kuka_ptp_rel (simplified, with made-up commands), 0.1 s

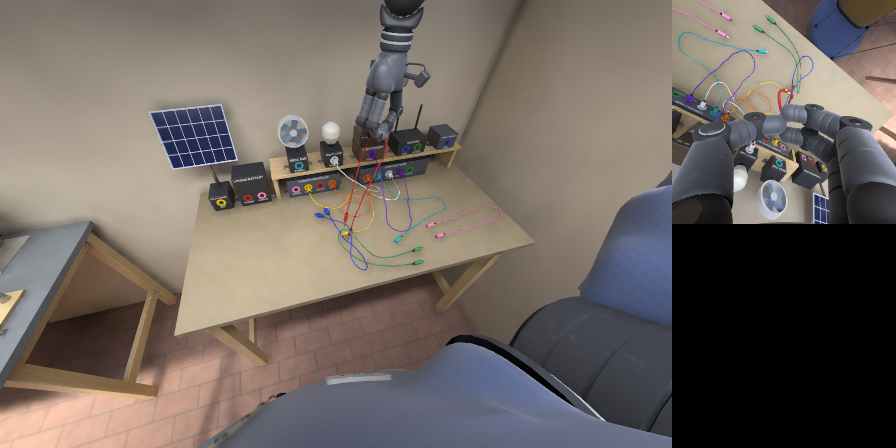R joints 137 47 -118 118 -81 33 36, 632 -272 1272, -2 5 -100, -51 86 6, 0, tips 0 -9 158, 15 5 160, -15 5 160. Torso joints 749. Base. Head -15 49. Camera 131 -27 1561, 63 -17 -76, -26 -97 0

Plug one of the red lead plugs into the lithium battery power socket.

PTP_REL {A1 1.01, A2 -0.52, A3 -1.01, A4 -0.25, A5 0.63, A6 0.68, A7 -0.05}
